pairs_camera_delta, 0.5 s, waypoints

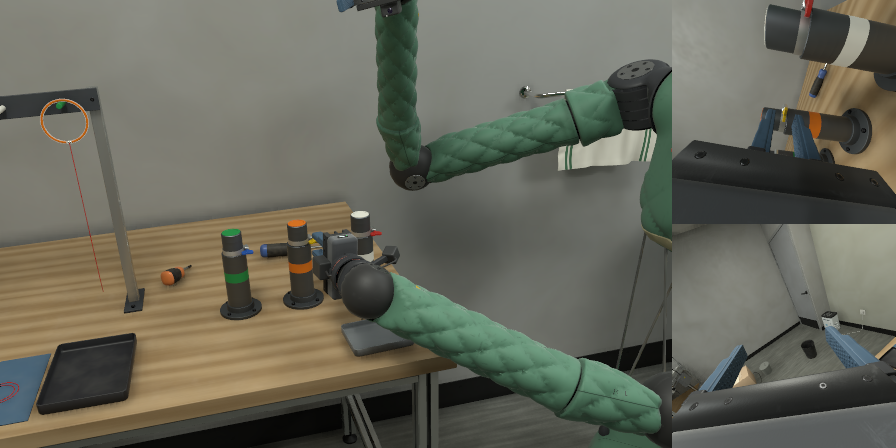R 67 -369 1019, -23 44 -87, -94 14 32, 110. L -31 40 1186, -40 -32 86, 0 94 35, 25. Camera 609, -6 -93 -37

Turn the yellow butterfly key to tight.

R: position x=+0 y=+0 z=+0 rotation rx=+0.0 ry=+0.0 rz=+0.1 | L: position x=+11 y=+4 z=-28 rotation rx=-0.1 ry=-0.1 rz=+0.0 grip=+35
